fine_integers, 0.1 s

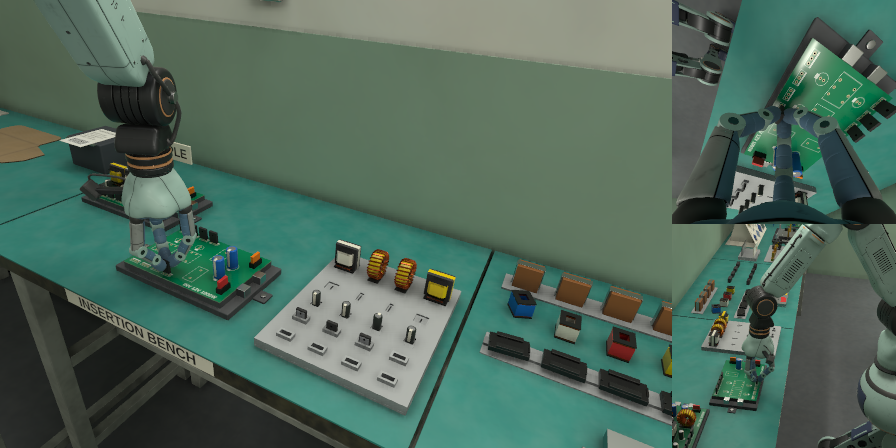R 383 135 36, 2 0 -100, 100 0 2, 1, tips 0 -13 146, 5 3 146, -6 4 146. Base. Camera -18 -348 432, 79 38 -48, 47 -88 6
38339,13494,3560,22144,22089,208,123,0,-1256,14622,534,350,14640,-595,351,14618,0,0,0

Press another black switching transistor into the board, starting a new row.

38339,13494,3060,22144,22089,204,1424,0,644,13522,-1749,-1040,12852,1705,-949,12818,-2,-3,0
